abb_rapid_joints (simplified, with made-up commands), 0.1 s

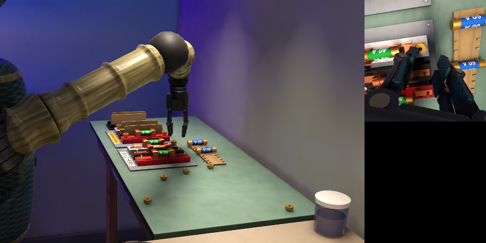R joints 114 -6 62 70 -57 -73 6, 776 273 89, 1 -1 -100, 85 -52 1, 38. Torso joints 563. Base. Camera -18 -1398 621, 42 87 -26, 90 -43 3
MoveAbsJ [113.8,-6.2,62.4,69.6,-56.6,-72.9,6.4], v10, fine, tool0;
g_MoveTo 38.4;
Set_torso [563.3];
Set_base [0.0,0.0,0.0];

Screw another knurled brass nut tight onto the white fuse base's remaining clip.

MoveAbsJ [114.4,-0.5,62.8,74.1,-58.2,-73.4,-1.1], v400, fine, tool0;
g_MoveTo 38.5;
Set_base [0.1,0.0,0.0];
